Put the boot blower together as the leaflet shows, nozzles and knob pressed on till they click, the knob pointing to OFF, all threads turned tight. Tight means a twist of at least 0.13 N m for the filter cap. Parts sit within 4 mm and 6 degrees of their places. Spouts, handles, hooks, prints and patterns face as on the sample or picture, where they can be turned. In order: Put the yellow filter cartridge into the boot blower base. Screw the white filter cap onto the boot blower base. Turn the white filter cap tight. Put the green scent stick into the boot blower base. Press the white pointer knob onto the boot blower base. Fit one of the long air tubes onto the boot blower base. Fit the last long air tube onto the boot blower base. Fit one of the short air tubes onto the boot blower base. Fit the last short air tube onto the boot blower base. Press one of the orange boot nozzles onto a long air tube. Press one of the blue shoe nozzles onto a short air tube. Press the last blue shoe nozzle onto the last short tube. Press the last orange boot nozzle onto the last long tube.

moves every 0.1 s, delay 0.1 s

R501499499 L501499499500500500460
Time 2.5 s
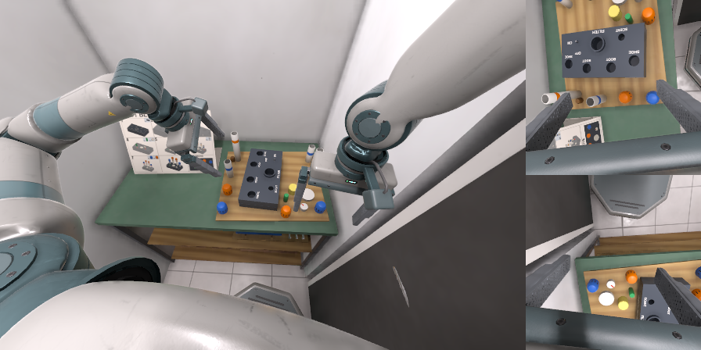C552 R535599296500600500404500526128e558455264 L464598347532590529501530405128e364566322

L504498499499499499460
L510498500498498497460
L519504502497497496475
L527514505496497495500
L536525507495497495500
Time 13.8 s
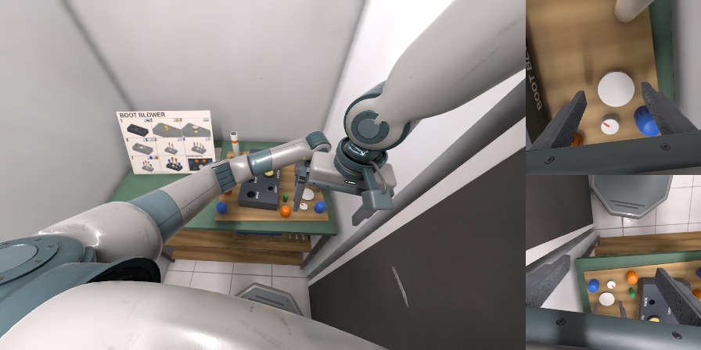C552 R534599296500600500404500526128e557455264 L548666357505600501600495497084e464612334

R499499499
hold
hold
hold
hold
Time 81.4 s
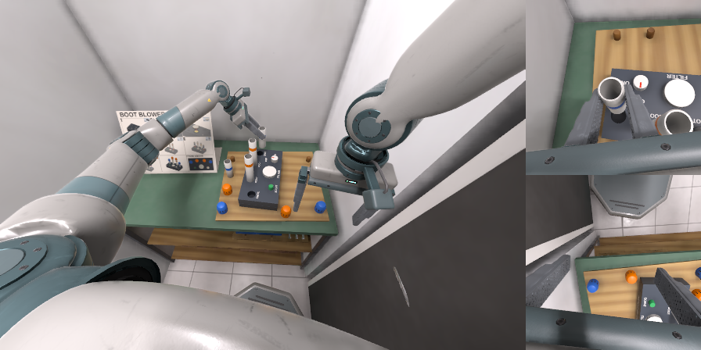C552 R535598296500600500404500526128e558455264 L498631412562578507510500401032e404589341

L497528498
L500518499
hold
hold
hold
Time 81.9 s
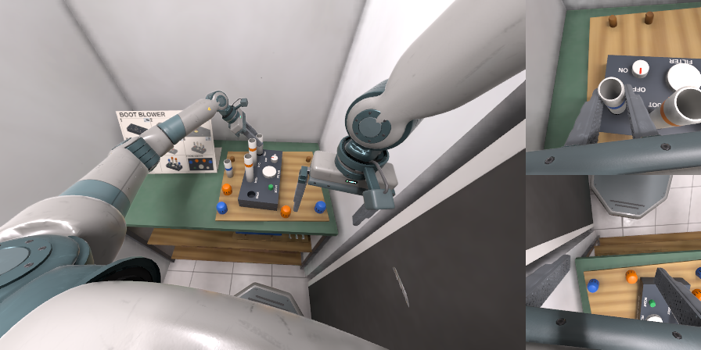C552 R535598296500600500404500526128e558455264 L495641411561579505508500400032e403593339

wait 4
L501498499
hold
hold
hold
L501499499500500499500
L501501499
L501503498
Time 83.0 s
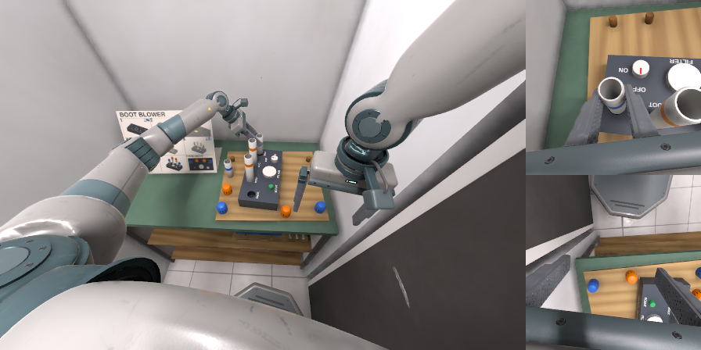C552 R535598296500600500404500526128e558455264 L496641411561579505508500400032e403593340

L501505498
L501506499
L501506499
L501506499
L501507498
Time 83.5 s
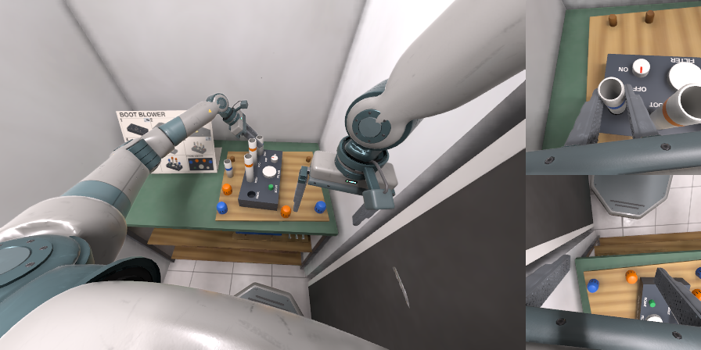C552 R535598296500600500404500526128e558455264 L496643412562578505508500400032e404594339

L501508498500500501500
L501509498
L501509498500500501500
L501510498
L501510498
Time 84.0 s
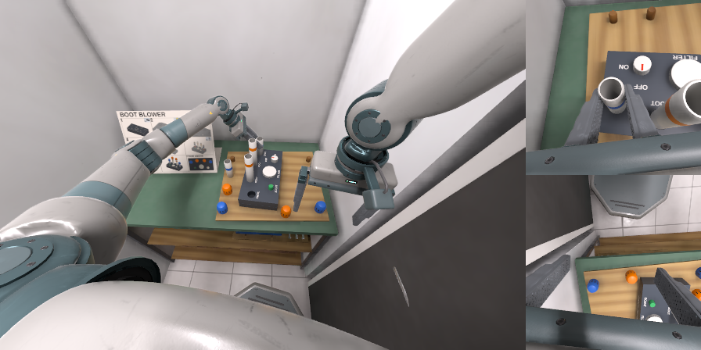C552 R535598296500600500404500526128e558455264 L496645412561579506509501400032e404596339

L501510498
L501509498
L501509498
L501509498500500501500
L501509498
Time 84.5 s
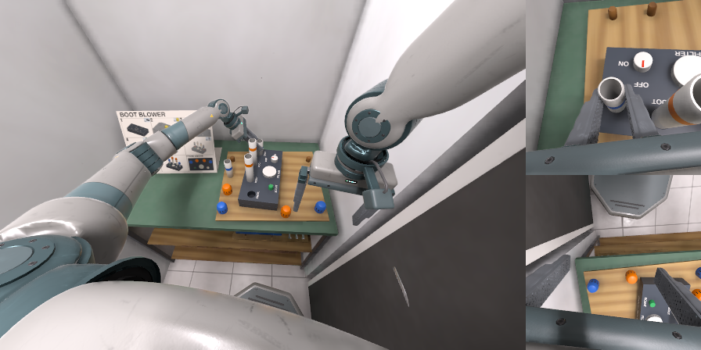C552 R535598296500600500404500526128e558455264 L496649412561579506508501400032e405597339

L501509498
L501509498
L501510498
hold
hold
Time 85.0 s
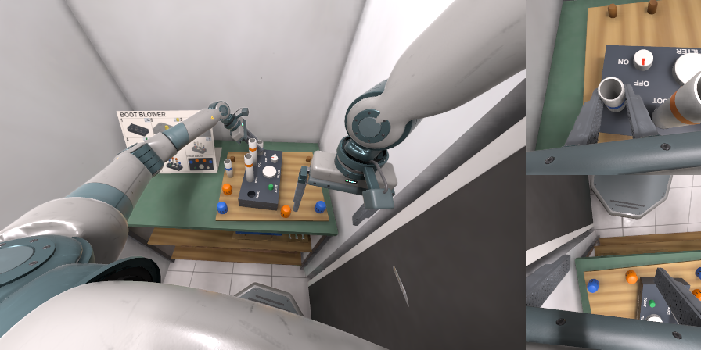C552 R535598296500600500404500526128e558455265 L496650412562579506509501400032e405598339

hold
L501504498
L501499498499500500500
L501498498
L501498498499500500514
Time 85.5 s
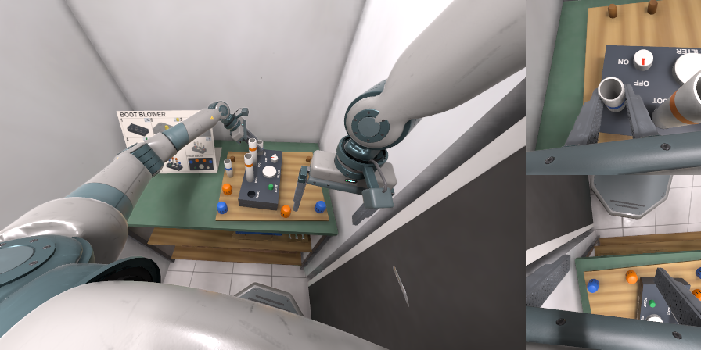C552 R535599296500600500404500526128e558455265 L496650412562579506509501400032e405598339

hold
hold
hold
hold
hold
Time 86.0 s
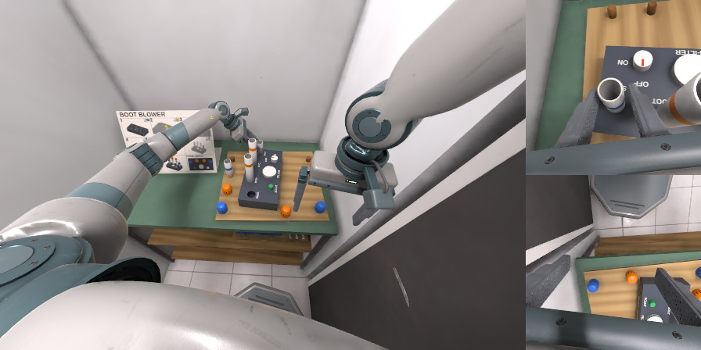C552 R535598296500600500404500526128e558455264 L496650411562579506509500400046e405597338

hold
L498490498501500500500
L494481498
L489468498
L486459498
L484448498
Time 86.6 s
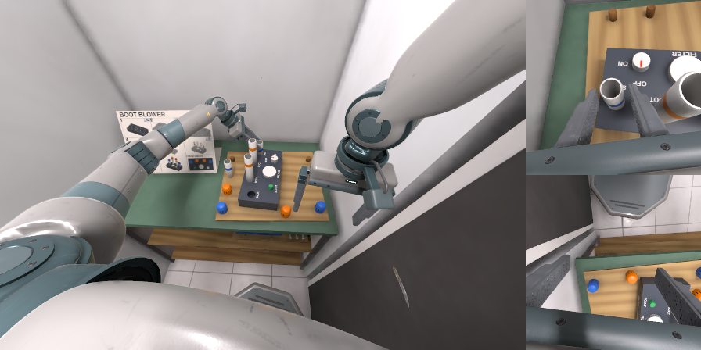C552 R535598296500600500404500526128e558455264 L493644411562578506509501400046e402596338

L481442497
L477444498500496501500
L470453499499491501500
L459477497499487501500
L449501492499485501508
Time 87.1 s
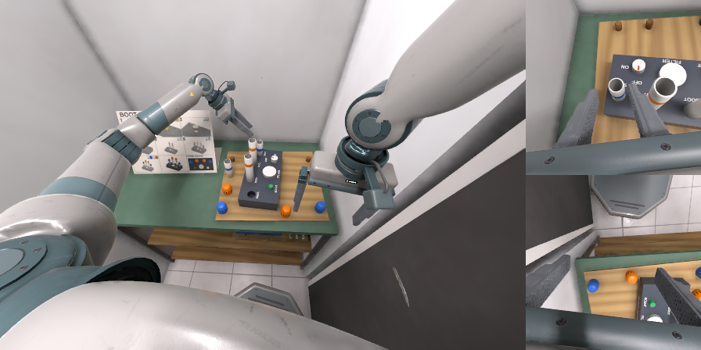C552 R535598296500600500404500526128e558455264 L484623411560579510515501401046e393586338

L445520482499485501500
L446528472499485501500
L452531463499485501500
L460531456499485502500
L471528452499486502500
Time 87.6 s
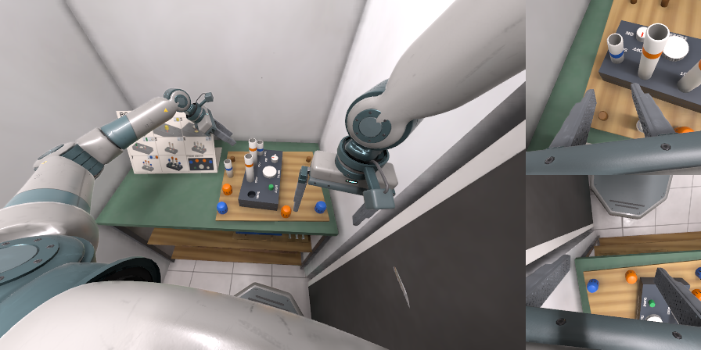C552 R535598296500600500404500526128e558455264 L462631402556580522536500407054e373586324

L482524452499486502500
L490523460499486501500
L495522470499486501500
L497516483499490501500
hold
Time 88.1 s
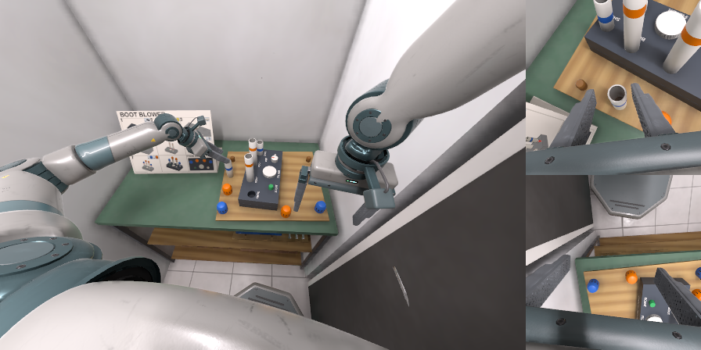C552 R535598296500600500404500526128e559455264 L455642387548582532555500416054e359585310

L500501497
hold
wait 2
L504513501
L508527504500500499500
L511537505
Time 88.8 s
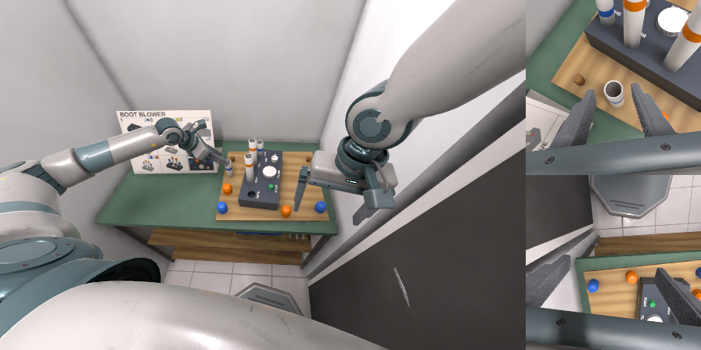C552 R535598296500600500404500526128e558455264 L455644386547582533557500418054e359586309

L511535506
L508526503
L505516501
L502507500
hold
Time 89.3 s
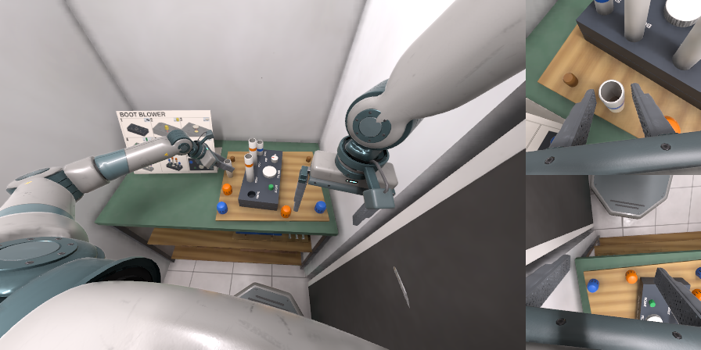C552 R535598296500600500404500526128e558455264 L458657388548582532557499418054e363593309

hold
hold
L501499499500500500471
hold
hold
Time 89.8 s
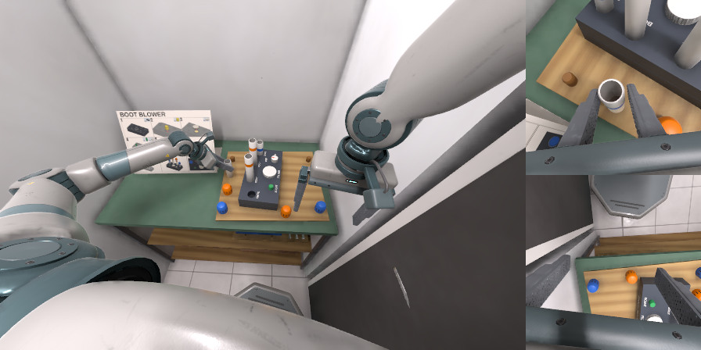C552 R535598296500600500404500526128e558455264 L459658388548582533557499418033e363594310

hold
hold
L501498499500500501492
hold
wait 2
L500489499
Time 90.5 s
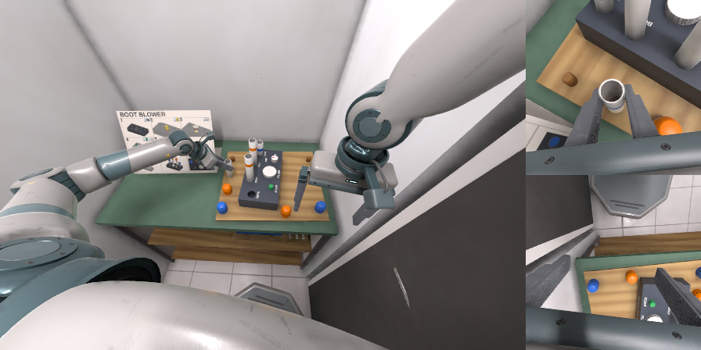C552 R535598296500600500404500526128e558455264 L459658388547582532557500418032e364594310

L500479499
L500465499
L500456497
L500449488500503500500
L500449476500506500500
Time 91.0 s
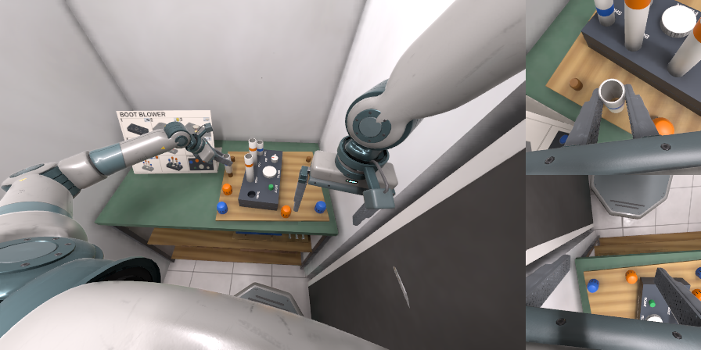C552 R535598296500600500404500526128e558455264 L459647388547582533557500418032e362590311

L504459458500509500500
L509472443500510500500
L520482436500511500500
L530486436500511499500
L541487442499511499500e508505508
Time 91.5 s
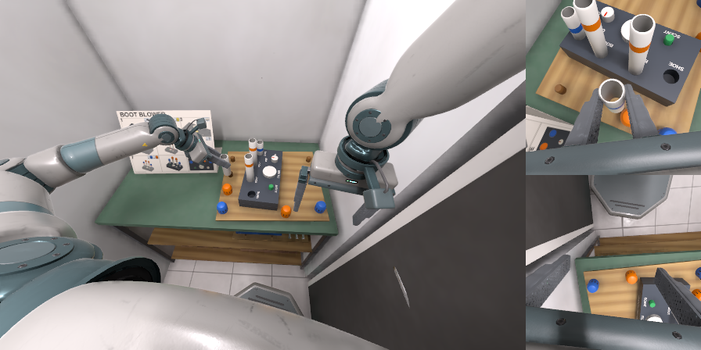C552 R535598296500600500404500526128e559455264 L462633369551582527546501411032e356582307

L550488449499511500500e519513520
L557491460499511500500
L558497470500510500500
L545511481500510500500
L528525489500510500500
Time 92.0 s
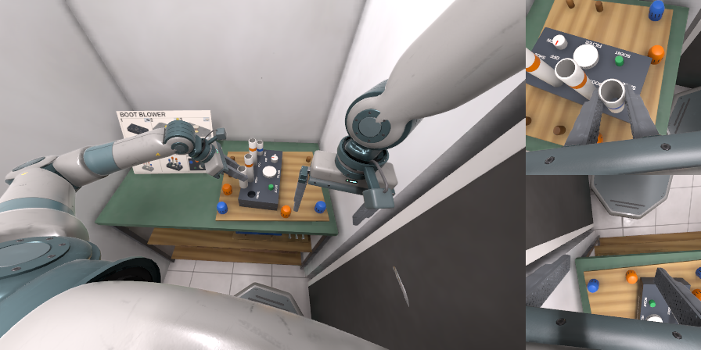C552 R535599296500600500404500526128e558455264 L482630351554582519533500405032e364588314

L513530494
L505528497
L502517498
hold
hold
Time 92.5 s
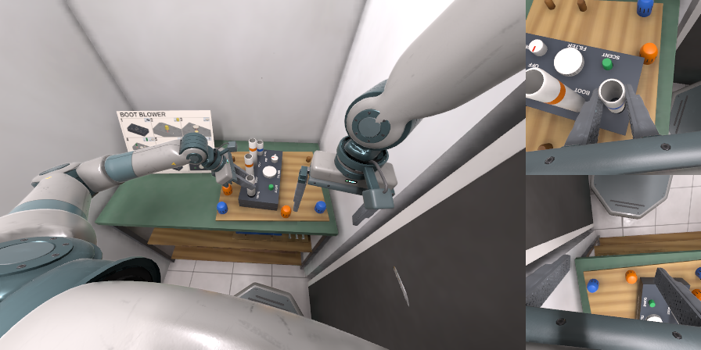C552 R535598296500600500404500526128e558455264 L487640350556582514526500403032e369595316

hold
hold
hold
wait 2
L500500499500500499500
L500501499
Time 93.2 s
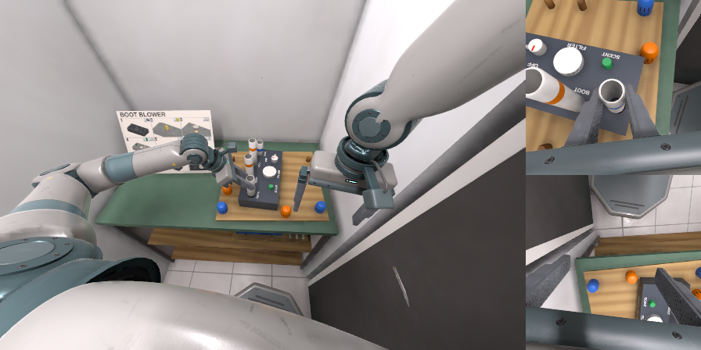C552 R535599296500600500404500526128e558455264 L487641350555582515526500403032e369595316

L500503498
L500504498
L500506498
L500506499
L501506499
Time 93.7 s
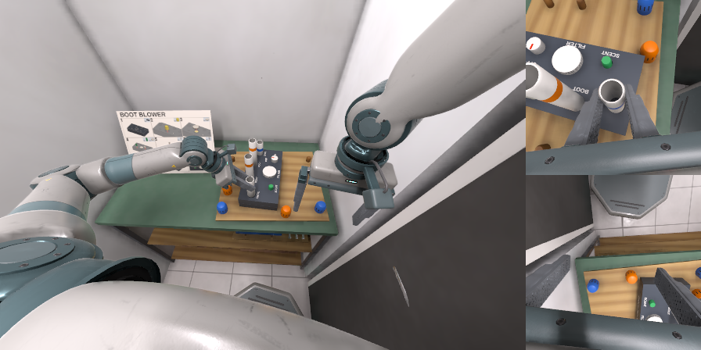C552 R535599296500600500404500526128e558455264 L487643350556581514526499403032e369596315

L501507499
L501508499
L500509499500500501500
L500510499
L500511499
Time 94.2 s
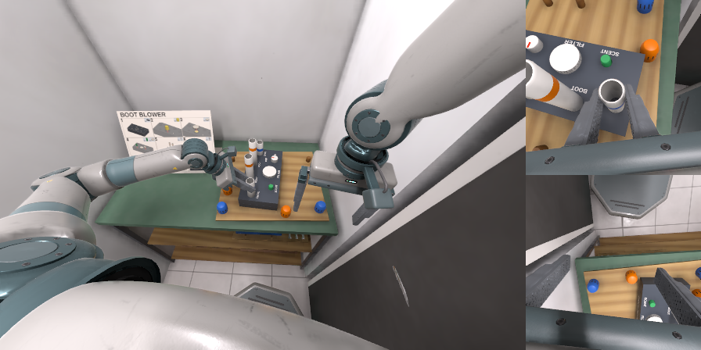C552 R535599296500600500404500526128e558455265 L487645350557581514525499403032e369597314

L500511499
L500511499
L500510499
L500510499
L500510499499500502500
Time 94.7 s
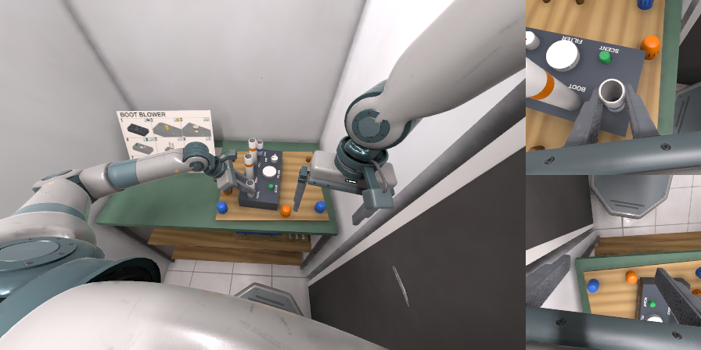C552 R535599296500600500404500526128e558455265 L487648350557581514525499403032e369598313

L500511499
L500511499
L500511499
L500511499
hold
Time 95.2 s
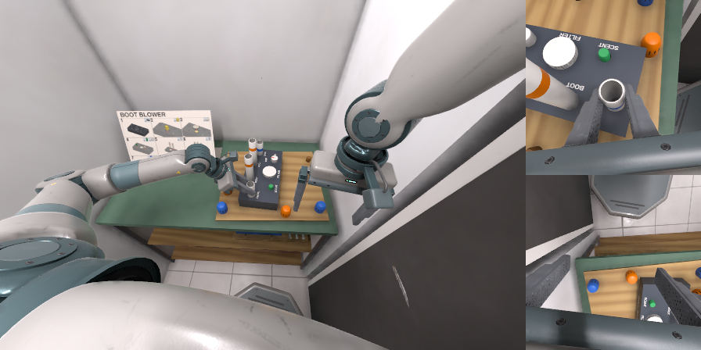C552 R535599296500600500404500526128e558456265 L487650350556582514525499403032e369599313

hold
hold
L500505499500500501500
L500500499501500500500
L500499499
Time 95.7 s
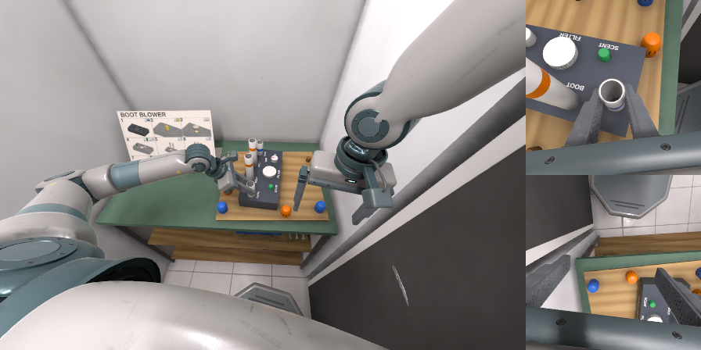C552 R535599296500600500404500526128e558456265 L487650350556581514525499403032e369599313

L500499499501500500514
hold
hold
hold
hold
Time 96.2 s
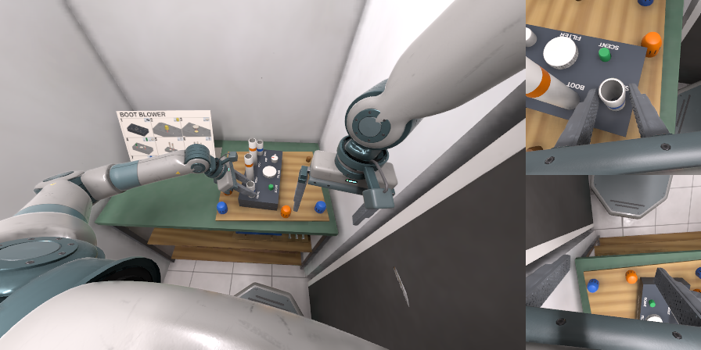C552 R535598296500600500404500526128e558455264 L487650350556581514525499403046e369599313

hold
L498491498
L496481497499499500500
L492468496
L491459495500500501500e492475507
L495451494500506502500
